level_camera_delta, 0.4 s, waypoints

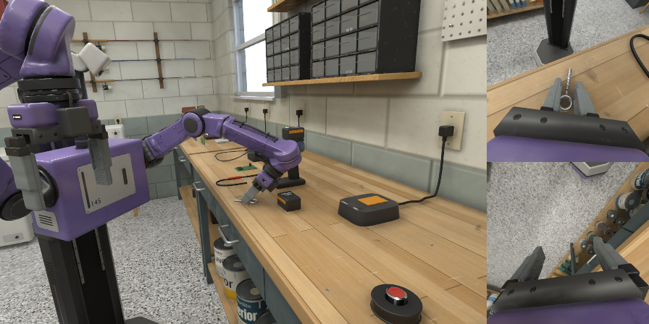R -256 127 403, 0 100 0, 45 0 89, 94. L -9 365 939, -65 73 19, 28 0 96, 26. Camera 383, -1 25 97, 100 6 0

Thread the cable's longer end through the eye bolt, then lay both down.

R524513562502467507496 L493472503500500500500
